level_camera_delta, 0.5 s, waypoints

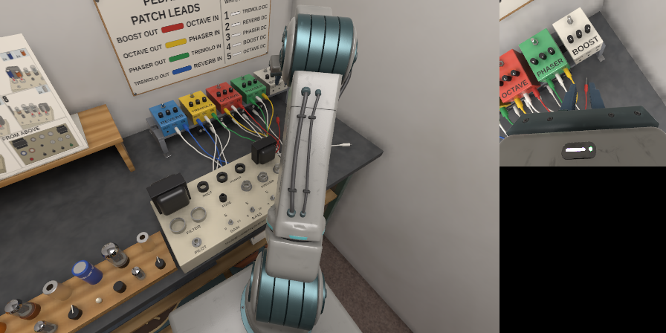R 115 472 806, -7 87 49, 99 1 12, 23. Base. Head -30 50. Camera 665, 0 76 65, 100 0 0

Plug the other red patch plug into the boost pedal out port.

R505650500505516500500 B500500500
